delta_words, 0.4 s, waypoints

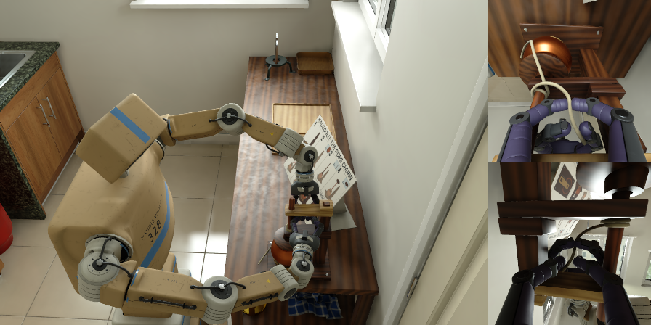R 183 1029 907, 21 9 97, -98 0 21, 10, tips 0 -14 145, 0 13 145. L 179 1064 921, 3 91 -41, 100 -3 2, 0, tips 0 9 130, 0 -8 131. Base. Camera 1273, -2 65 76, 100 3 0

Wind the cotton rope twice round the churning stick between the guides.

R right 1 away 4 tipaway 0 close 5t500502501i500497501 L right 0t500496498i500506497 B500500500
